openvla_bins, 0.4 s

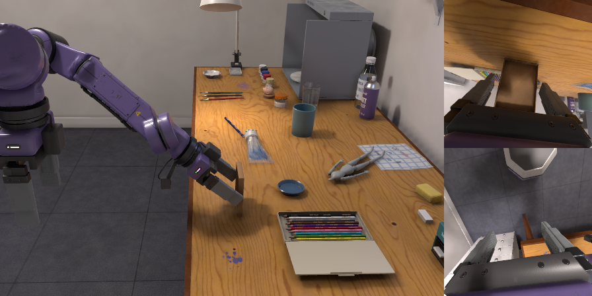R -273 73 651, -2 89 45, -4 -45 89, 94. L 27 88 1004, 75 57 33, -5 -45 89, 94. Camera 591, 2 -89 -45

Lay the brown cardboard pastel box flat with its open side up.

128 128 128 128 128 128 255 128 128 128 128 128 128 251
